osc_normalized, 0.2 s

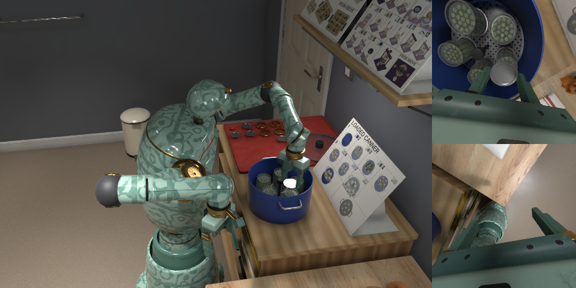R 229 -420 195, 0 0 -100, -48 -88 0, 110. L 470 -60 157, -2 0 -100, 77 -63 -1, 55. Base. Camera 319 -1267 1100, -9 83 -54, 99 10 -1

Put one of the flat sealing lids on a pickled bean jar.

[0.000, 0.000, 0.000, 0.000, 0.000, 0.000, -1.00, 0.003, -0.014, -0.068, 0.000, 0.000, 0.000, 0.07, 0.000, 0.000, 0.000]
